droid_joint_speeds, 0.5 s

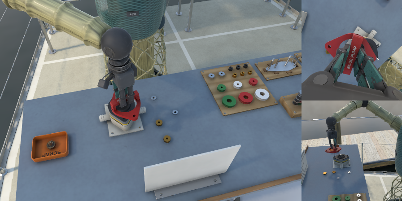R joints 122 29 63 97 116 77 -56, 755 -57 209, 1 0 -100, -90 -43 -1, 21. Torso joints 597. Base. Camera 1305 -17 879, -62 6 -78, 10 100 0

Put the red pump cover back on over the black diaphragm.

[0.11, 0.12, -0.12, 0.34, -0.04, -0.14, 0.68, 1.00, 0.000, 0.000, 0.000, 0.002]
